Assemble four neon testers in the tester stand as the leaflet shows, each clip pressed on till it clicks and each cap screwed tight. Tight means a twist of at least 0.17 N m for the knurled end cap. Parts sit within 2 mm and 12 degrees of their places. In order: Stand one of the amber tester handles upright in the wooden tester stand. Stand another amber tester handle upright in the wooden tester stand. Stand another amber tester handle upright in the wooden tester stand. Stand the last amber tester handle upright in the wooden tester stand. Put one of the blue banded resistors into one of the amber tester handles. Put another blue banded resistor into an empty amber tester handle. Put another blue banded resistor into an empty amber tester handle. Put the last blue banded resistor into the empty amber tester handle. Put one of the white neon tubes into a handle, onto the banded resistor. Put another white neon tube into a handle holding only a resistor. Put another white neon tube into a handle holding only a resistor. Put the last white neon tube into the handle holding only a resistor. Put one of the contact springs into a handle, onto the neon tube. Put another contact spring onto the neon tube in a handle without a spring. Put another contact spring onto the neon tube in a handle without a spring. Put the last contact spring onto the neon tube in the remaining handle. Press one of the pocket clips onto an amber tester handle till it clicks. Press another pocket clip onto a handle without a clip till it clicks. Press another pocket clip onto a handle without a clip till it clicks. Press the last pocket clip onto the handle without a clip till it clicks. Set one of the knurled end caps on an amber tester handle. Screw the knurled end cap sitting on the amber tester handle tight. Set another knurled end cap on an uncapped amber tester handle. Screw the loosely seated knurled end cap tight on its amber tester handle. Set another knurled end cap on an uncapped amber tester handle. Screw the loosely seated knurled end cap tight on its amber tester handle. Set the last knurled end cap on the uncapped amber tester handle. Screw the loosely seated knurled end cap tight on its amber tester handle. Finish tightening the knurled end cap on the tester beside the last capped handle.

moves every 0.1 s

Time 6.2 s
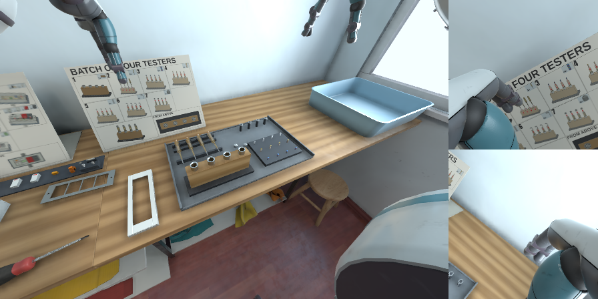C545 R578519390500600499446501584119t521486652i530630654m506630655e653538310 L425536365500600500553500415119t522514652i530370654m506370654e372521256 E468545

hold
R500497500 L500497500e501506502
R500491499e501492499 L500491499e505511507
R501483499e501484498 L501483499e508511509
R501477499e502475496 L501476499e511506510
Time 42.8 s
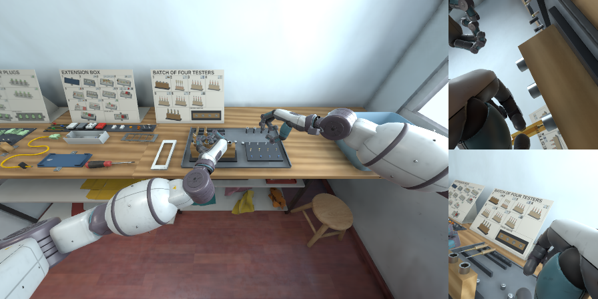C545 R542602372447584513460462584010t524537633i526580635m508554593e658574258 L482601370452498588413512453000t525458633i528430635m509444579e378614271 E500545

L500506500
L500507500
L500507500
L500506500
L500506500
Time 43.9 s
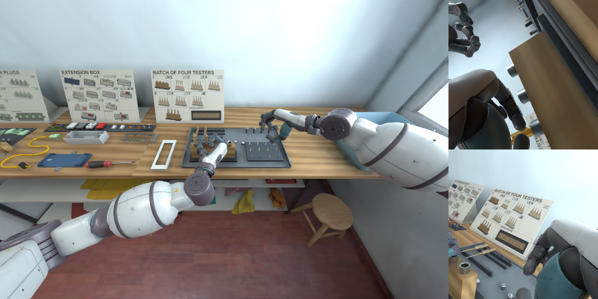C545 R542602372447584513460462584010t524537633i526580635m508554593e658574258 L482605371452498588413512453000t524457633i528429636m509444579e378615270 E500545

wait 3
Lt501495498i500505497
L500501500t500499499i500501499
Lt500501500i500499500
hold
Lt500501500i500499500
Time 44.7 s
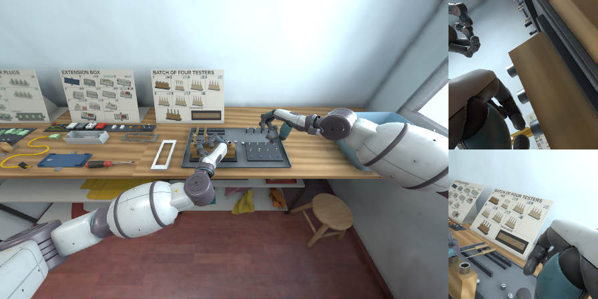C545 R542601372447584513460462584010t524537633i526580635m508554593e658574258 L482605370452498588413512453001t524458633i527428636m509444579e378615270 E500545

Lt500502500i500499500
Lt500504500i500496500
L501500499t500507500i499492499m500501505
L504499492t500505500m500500507
L508496485t500502500i499496500m500500507
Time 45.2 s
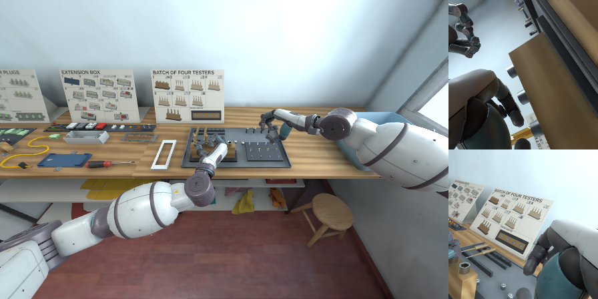C545 R542602372447584513460462584010t524537633i526580635m508554593e658574258 L482605369452498588413512453011t524464633i527421635m509445583e379616270 E500545

L509487484m500500507
L506476488m500501506
L502464497m500501505e501490514
L499457506498500499500e499482521
L496463515489502498500e495473526
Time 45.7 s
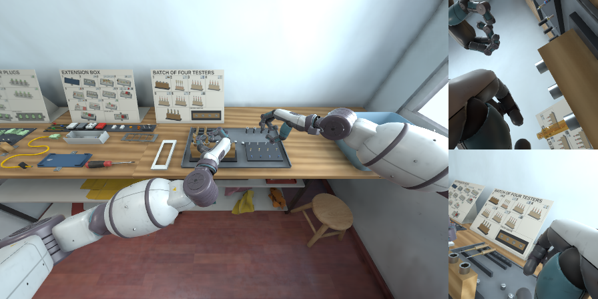C545 R542601372447584513460462584010t524537633i526580635m508554593e658574258 L484592366453499588412512453011t524464633i526420635m509446592e380613274 E500545

L495476519479505498500e492465528
L493486524473507497500e489460528
L492490526471507497500e489457527
L492493529470507496500e492457526
L491494531470507496500e499465523
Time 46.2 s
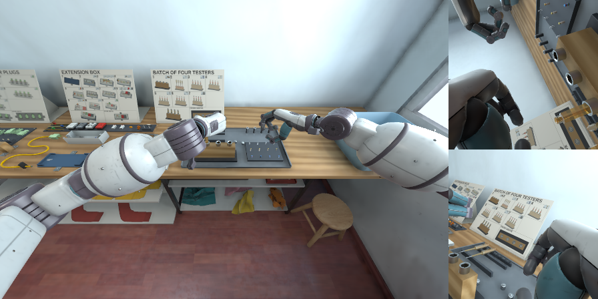C545 R542601372447584513460462584010t524537633i526580635m508554593e658574258 L482586377462538585408497461011t524464633i526420635m509446592e376594288 E500545

L491497533469507496500e508477522
L492500534467507496500e514479524
L493507535467507496500
L494518538470507496500
L495531540472506496500
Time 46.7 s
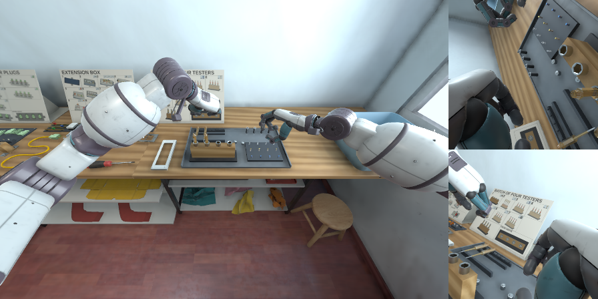C545 R542602372447584513460462584010t524537633i526580635m508554593e658574258 L478589392473575560404485475011t524464633i526420635m509446592e382583300 E500545

L496540540475505497500
L498544538476505497500
L498546535477505497500
L498543531479505497500
L497540523487503499500
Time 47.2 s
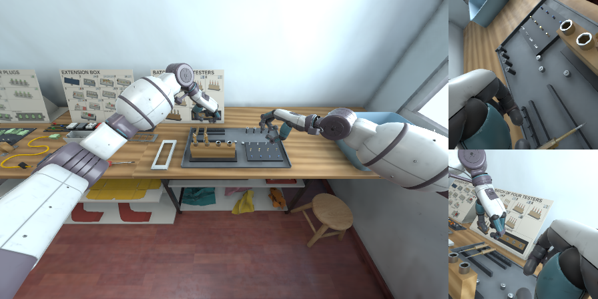C545 R542602372447584513460462584010t524537633i526580635m508554593e658574258 L477612410483596521402484494011t524464633i526420635m509446592e401581312 E500545

L497535515494501500500
L496524508
L497514503
L499506501
hold
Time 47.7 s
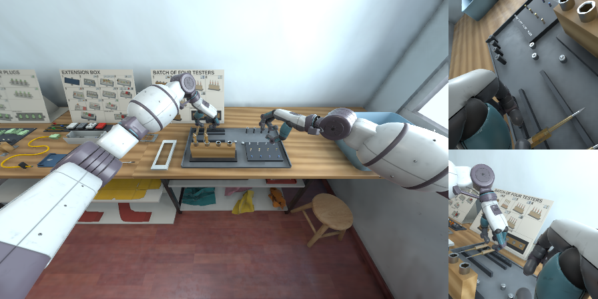C545 R542602372447584513460462584010t524537633i526580635m508554593e658574258 L476623415483597516401484496011t524464633i526420635m509446592e406583313 E500545

hold
hold
L498506501
L497511501
L497515502
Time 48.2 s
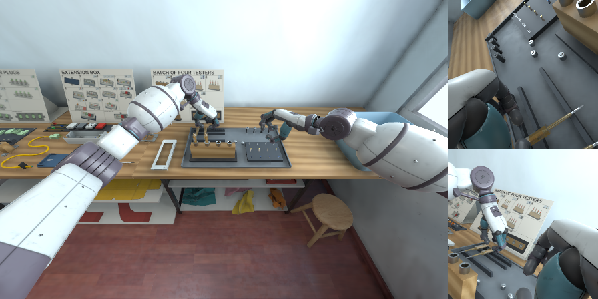C545 R542602372447584513460462584010t524537633i526580635m508554593e658574258 L476625415483597516401483496011t524464633i526420635m509446592e406584313 E500545

L497514503
L497512503
L498509501
hold
L500502500
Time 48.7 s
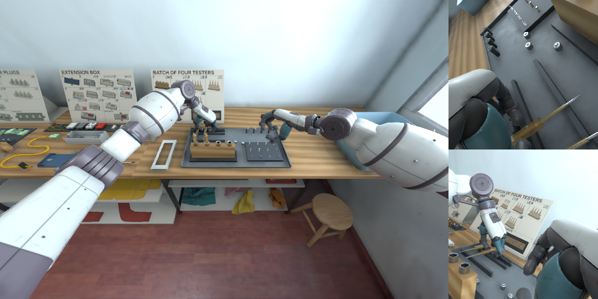C545 R542602372447584513460462584010t524537633i526580635m508554593e658574258 L475631416483597516401484496011t524464633i526420635m509446592e407586312 E500545

hold
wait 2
Lt500497500i500503500
Lt500495500i500505500
Li500505500
Li500505500
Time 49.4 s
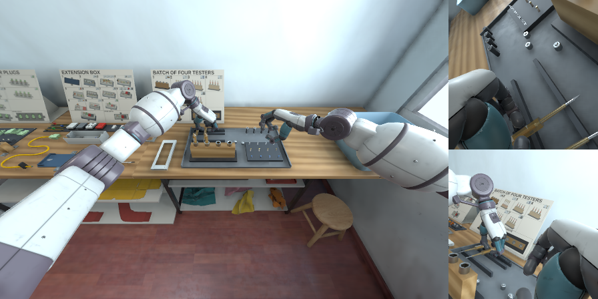C545 R542602372447584513460462584010t524537633i526580635m508554593e658574258 L475631416483597516401484495004t524460633i526425635m509446592e407586312 E500545

Lt500498500i500505500
Lt500498500i500505500
Lt500501500i500505500
Lt501499499i501502499
Lt501495497i501504497m500500497
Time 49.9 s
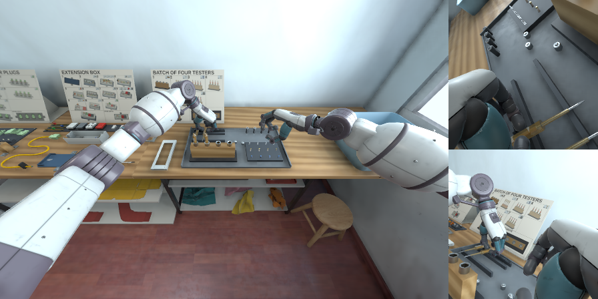C545 R542602372447584513460462584010t524537633i526580635m508554593e658574258 L475631416483597516401484495002t524460633i527430636m509446592e407586312 E500545

Lt501491496i501506495m500501496
L500495500t501492497i501506497m500500496
L500487500t501491497i501507497m500500496
L500478499m500500496
L502473498m500500496e495487504
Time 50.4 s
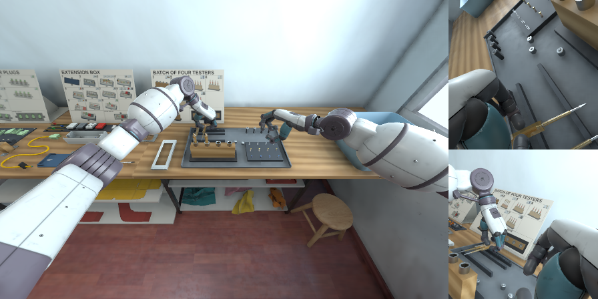C545 R542602372447584513460462584010t524537633i526580635m508554593e658574258 L475625416483597516401484495000t524458633i527429636m509446585e406585313 E500545

L504471495503499501500m500500496
L506472491509498502500
L509472485517496502500i501508496m500500496
L513467479525495502500
L517464474530494503500
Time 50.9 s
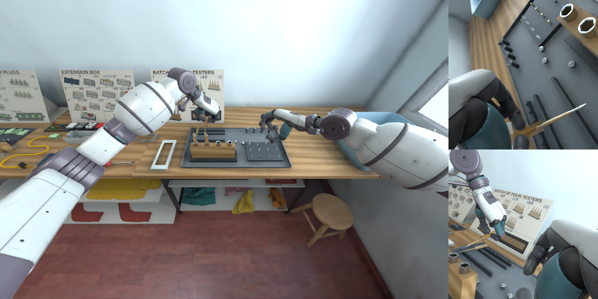C545 R542601372447584513460462584010t524537633i526580635m508554593e658574258 L479609410478589540403483485000t524458633i527429636m509446580e396584308 E500545

L519461472532493503500i502508496m500498499
L520462472532493503500
L520463473532494503500
L519467470531494504500
L517471466532493504500
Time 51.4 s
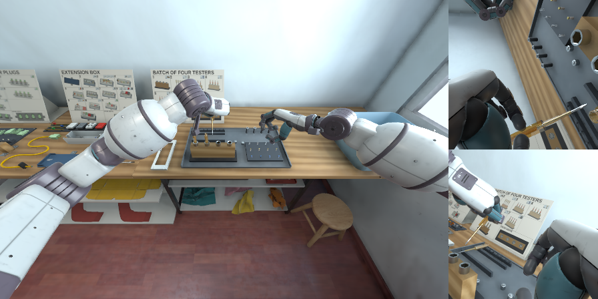C545 R542601372447584513460462584010t524537633i526580635m508554593e658574258 L488589397467554577406491466000t524458633i528430636m509444579e387590299 E500545

L515477459532492504500
L513485453532492504500
L511491453530493504500
L508497459528494504500
L505500468522494503500e506527481
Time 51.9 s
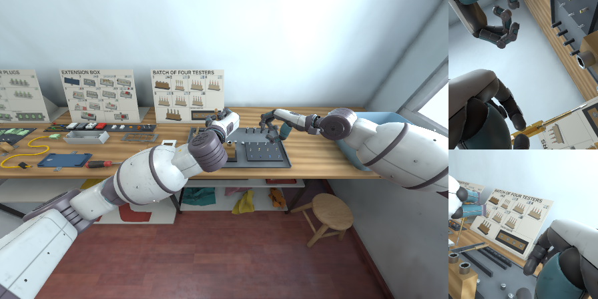C545 R542601372447584513460462584010t524537633i526580635m508554593e658574258 L493581377457513589411506456000t524458633i528430636m509444579e389607289 E500545

L504504477514496502500
L503507486507498502500
L502512494
L500510499501499501500
L500506501
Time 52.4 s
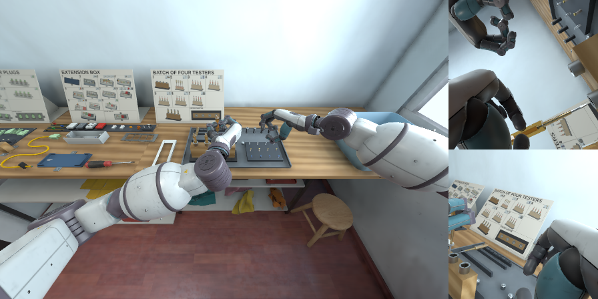C545 R542601372447584513460462584010t524537633i526580635m508554593e658574258 L494584370453500588412510454000t524458633i528430636m509444579e390613284 E500545

hold
hold
hold
L500501500501500500500
L500504501504500499500
L500507501505500499500
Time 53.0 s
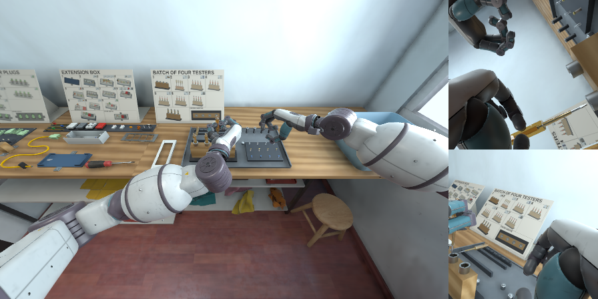C545 R542601372447584513460462584010t524537633i526580635m508554593e658574258 L494585370453498588412513454000t524458633i528430636m509444579e390614283 E500545

L500508500
L500506500
L500506500
L500506500501500500500
L500507500
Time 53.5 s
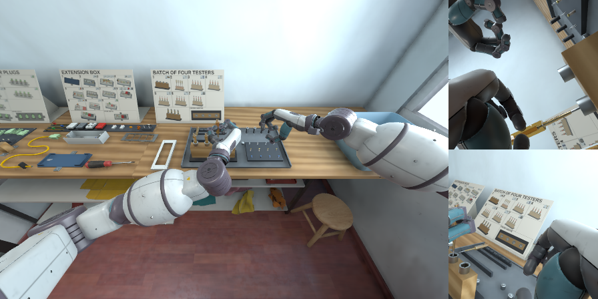C545 R542601372447584513460462584010t524537633i526580635m508554593e658574258 L494588370453496588412514454000t524458633i528430636m509444579e390616280 E500545

L500506500
L500506500
L500506500
L500506500e499500499
L500506500e499500499
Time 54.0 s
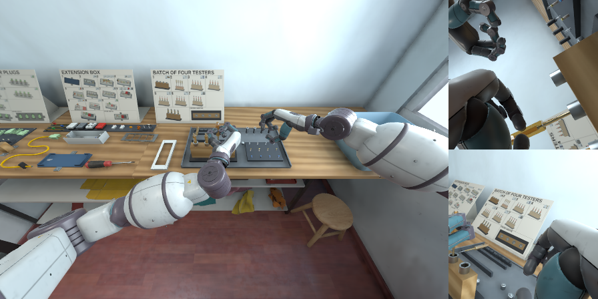C545 R542601372447584513460462584010t524537633i526580635m508554593e658574258 L494591370453496588412514454000t524458633i528430636m509444579e390617279 E500545

L500506500e500500499
L500506500t502492497
L500506500
L500507500
L500507500
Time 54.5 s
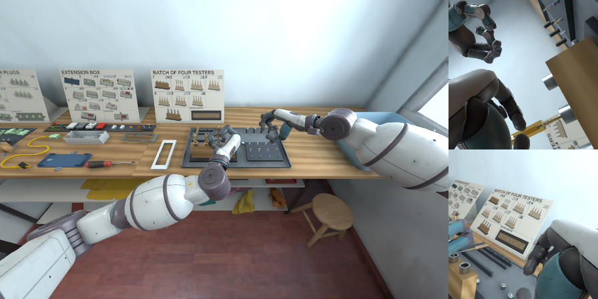C545 R542602372447584513460462584010t524537633i526580635m508554593e658574258 L494594370453496588412514454000t524458633i528430636m509444579e390618278 E500545

L500506500
L500506500
L500506500
L500506500
L500506500
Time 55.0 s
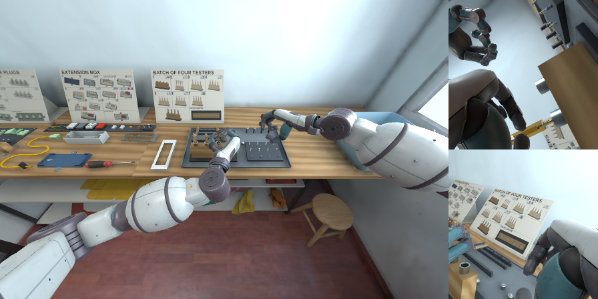C545 R542602372447584513460462584010t524537633i526580635m508554593e658574258 L494597370453496588412514454000t524458633i528430636m509444579e390619277 E500545

L500506500
L500506500
L500506500
L500506500
L500506500
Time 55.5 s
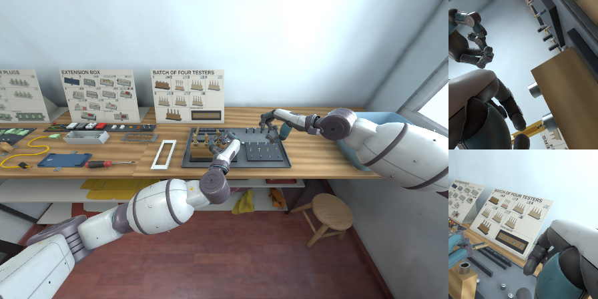C545 R542602372447584513460462584010t524537633i526580635m508554593e658574258 L494600370453496588412514454000t524458633i528430636m509444579e390620275 E500545

L500506500e500500500
L500506500
L500506500
L500507500
L500507500
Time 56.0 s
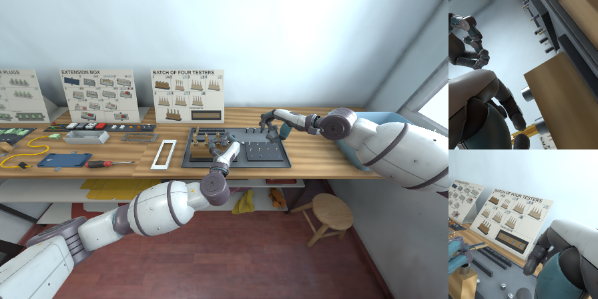C545 R542601372447584513460462584010t524537633i526580635m508554593e658574258 L494603370453496588412514454000t524458633i528430636m509444579e389621274 E500545

L500506500
L500506500
hold
hold
L500500500
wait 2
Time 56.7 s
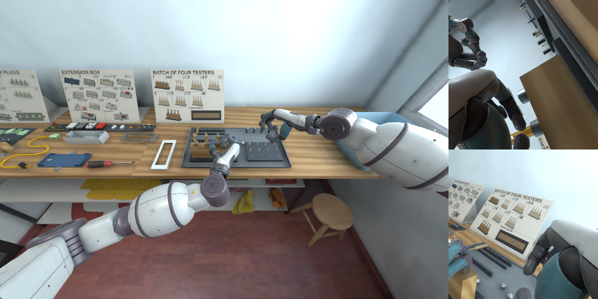C545 R542601372447584513460462584010t524537633i526580635m508554593e658574258 L494605370453496588412514454000t524457633i528429636m509444579e390622274 E500545

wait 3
L500501500t501495498i500505497
Lt500499499i500501499
Lt500501500i500499500
hold
Lt500501500i500499500
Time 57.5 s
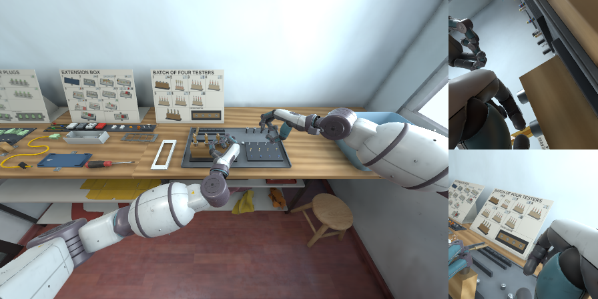C545 R542601372447584513460462584010t524537633i526580635m508554593e658574258 L494605370453496588412514454002t524458633i528428636m509444579e390622273 E500545

Lt500502500i500499500
Lt500504500i500496500
L500500499t500507500i499492499m500501505
L504500492m500500507
L508497485t500502501m500500507
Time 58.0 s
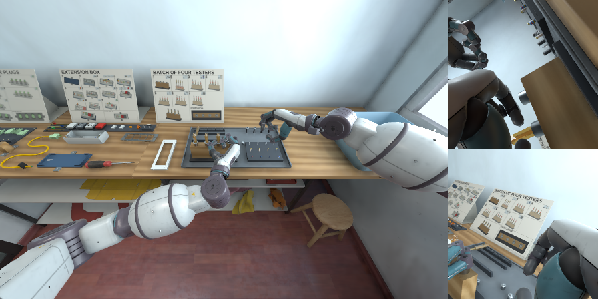C545 R542601372447584513460462584010t524537633i526580635m508554593e658574258 L495605369453496588412514454011t524465633i527421635m509445583e390622273 E500545

L509487483m500500507
L507475488t500499500i499499500m500501506
L501462498m500501505e503490515
L495457507498500499500e499482521
L489464515489502498500e491473524
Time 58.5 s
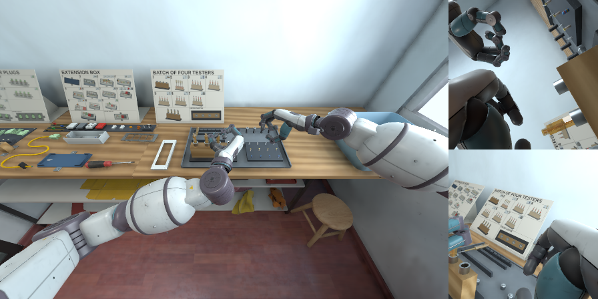C545 R542601372447584513460462584010t524537633i526580635m508554593e658574258 L496590367453498589412514454011t524464633i526419635m509446592e392620278 E500545

L486478518479506497500
L484485522474508496500
L482491525473508496500
L480494528472508496500
L479495531471509496500
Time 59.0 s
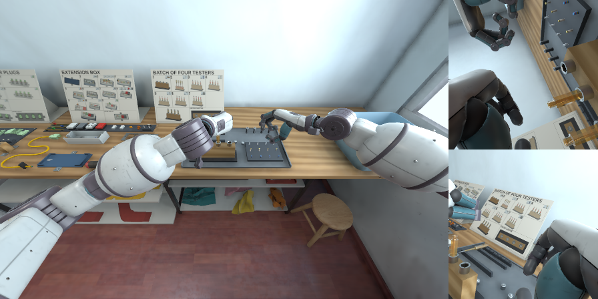C545 R542602372447584513460462584010t524537633i526580635m508554593e658574258 L488586378466539585407499463011t524464633i526419635m509446593e382602288 E500545

L478495532470509495500e484461516
L477499533469509494500e495473514
L477504534468509494500e502477516
L476514537470509495500
L475527539473508495500
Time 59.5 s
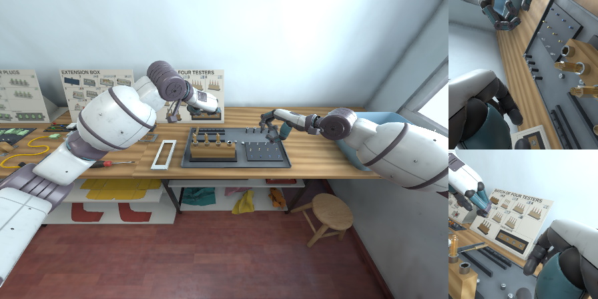C545 R542601372447584513460462584010t524537633i526580635m508554593e658574258 L477591394482579558402492481011t524464633i526419635m509446593e379587296 E500545

L475539538476507496500
L477542536478506496500
L478544534478506497500
L480544533478506497500
L484542526483504498500
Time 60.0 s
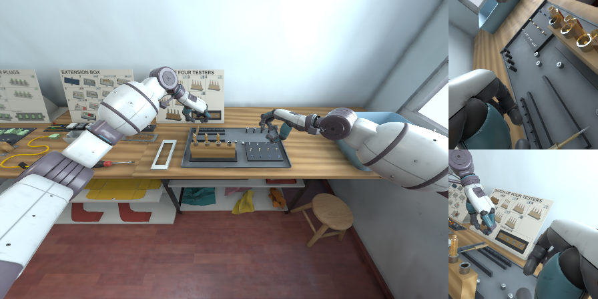C545 R542601372447584513460462584010t524537633i526580635m508554593e658574258 L466613410493597525400494495011t524464633i526419635m509446593e389584304 E500545

L489538518491502499500
L493527510
L496517505
L499508502
hold
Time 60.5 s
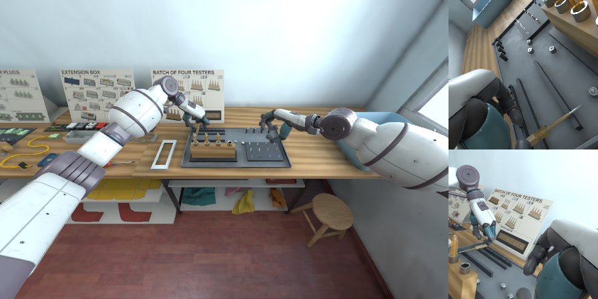C545 R542601372447584513460462584010t524537633i526580635m508554593e658574258 L464623414493598520400494497011t524464633i526419635m509446593e396586307 E500545

L500501500500500500500
L500500500
hold
L500502501
L500507502
L499512503
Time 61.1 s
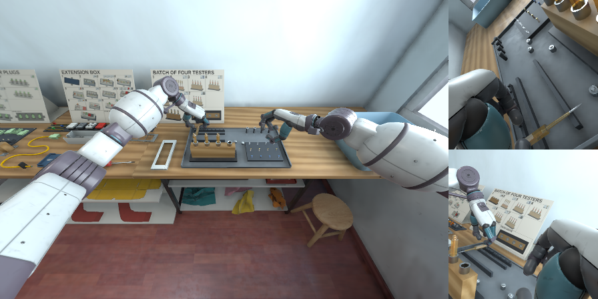C545 R542601372447584513460462584010t524537633i526580635m508554593e658574258 L464625415493598520400494497011t524464633i526419635m509446593e396587307 E500545

L499515503
L499514503
L499511502
L499506501
L500503500
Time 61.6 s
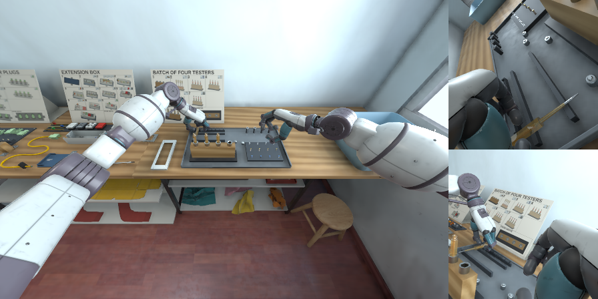C545 R542601372447584513460462584010t524537633i526580635m508554593e658574258 L463630416493598520400494497011t524464633i526419635m509446593e398589307 E500545

L500501500
hold
hold
Lt500497500i500503500
Lt500496500i500505500
Lt500496500
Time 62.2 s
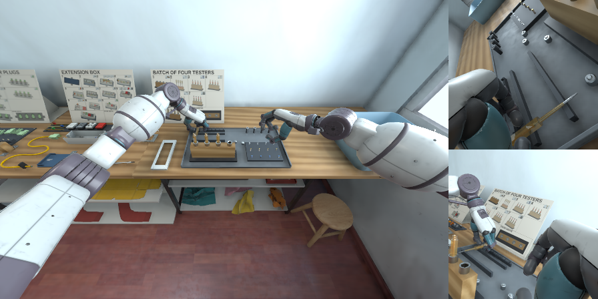C545 R542601372447584513460462584010t524537633i526580635m508554593e658574258 L463631416493598520400494497006t524461633i526423635m509446593e398589307 E500545

Li500505500
Lt500498500i500505500
Lt500498500i500505500
Lt500497500i500505500
Lt500500499i500501500
